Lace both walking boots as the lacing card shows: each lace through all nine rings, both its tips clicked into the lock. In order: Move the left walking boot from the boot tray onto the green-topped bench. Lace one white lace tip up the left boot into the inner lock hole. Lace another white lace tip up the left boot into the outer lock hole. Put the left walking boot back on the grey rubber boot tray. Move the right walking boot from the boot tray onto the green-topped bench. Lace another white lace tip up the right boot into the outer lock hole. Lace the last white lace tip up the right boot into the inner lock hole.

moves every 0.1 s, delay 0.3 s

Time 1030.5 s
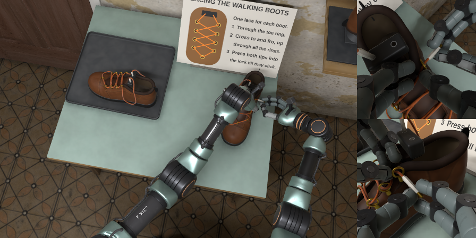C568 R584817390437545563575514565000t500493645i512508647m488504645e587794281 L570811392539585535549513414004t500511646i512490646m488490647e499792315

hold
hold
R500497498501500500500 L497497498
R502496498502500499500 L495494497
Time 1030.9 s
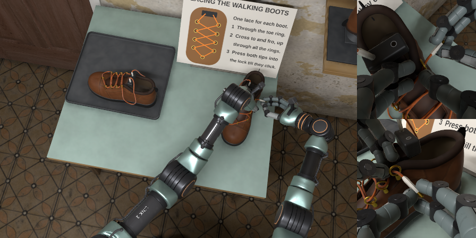C568 R585817390437545563575514565000t500493645i512508647m488504645e587793281 L570811392539585535549513414004t500511645i512490646m488490647e499792315

R505494498504500498500 L492489495
R506492497504501498500 L491486494500501499500t500504500i500496500m500496500
R505488494500503499500 L491484495502505499500t500513500i500488500m500488500
R501486492494506501500 L493485497504510498500t500515500i500485500m500485500
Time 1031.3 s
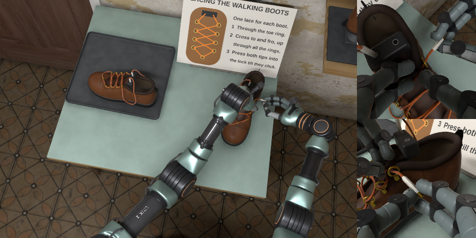C568 R586816390437544564575511565000t500493645i512508647m488504645e588794281 L568809391539585535549513414004t500511645i512490647m488490647e499793315

R496484492486509503500 L496488499507517496500m500488500
R492483492479511504500 L498492502509522494500t500506500
R491482492475513505500 L500493503511526493500
R491485493475513505500 L501492504511527493500
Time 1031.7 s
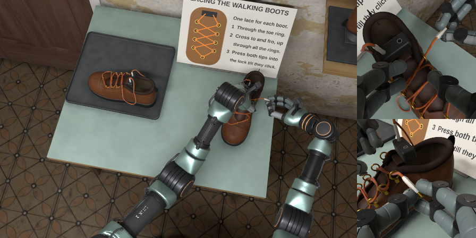C568 R587811388442548565580517558000t500493645i512508647m488504645e587799279 L566803390547582534538516409031t500525646i512477647m488477647e497796316

R493489494479511505500 L502492504511528493500
R495491495484508504500 L502492504511528493500
R497495496491504502500 L502493504511527493500
R499497497496502500500 L503493503511525494500
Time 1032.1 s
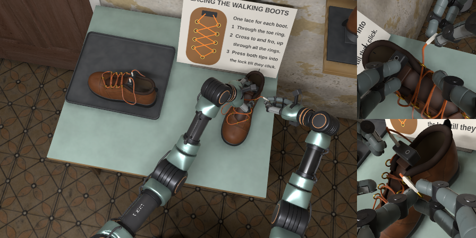C568 R584806386448564556585540534000t500493645i512508647m488504645e584792283 L567800392566572523504528404036t500527646i512474647m488474647e491798320

L505497502509520495500
R499498498500500500500 L508500500506514496500
L511504498503507498500
L512506496
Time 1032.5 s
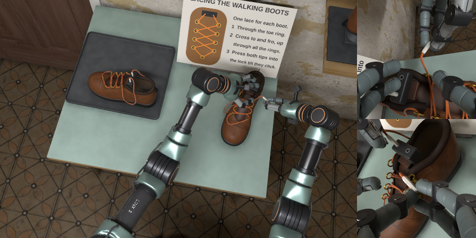C568 R584805385449568553586544526000t500493645i512508647m488504645e584788284 L569798393577564509476541412036t500527646i512474647m488474647e487794324

L512507496
L510507496
L507505497
L504502497
